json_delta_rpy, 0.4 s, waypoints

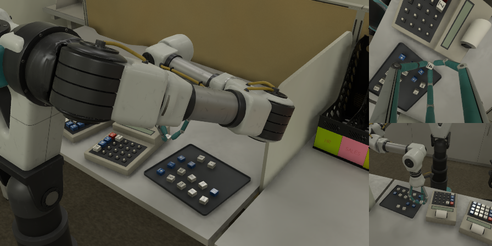R 482 13 75, -1 10 -100, 99 10 0, 19, tips 0 -16 199, 15 8 199, -14 7 200. Camera -344 -670 821, 67 50 -55, 61 -79 1

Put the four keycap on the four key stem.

{"arm": {"position": {"x": -64.5, "y": 92.5, "z": 4.2}, "rotation": {"roll": 8.3, "pitch": 1.0, "yaw": 0.9}, "grip": 0.02, "thumb": {"thumb_x": 0.0, "thumb_y": 1.4, "thumb_z": -0.9}, "index": {"index_x": -4.8, "index_y": -1.7, "index_z": -1.4}, "middle": {"middle_x": 4.9, "middle_y": -1.5, "middle_z": -1.0}}}
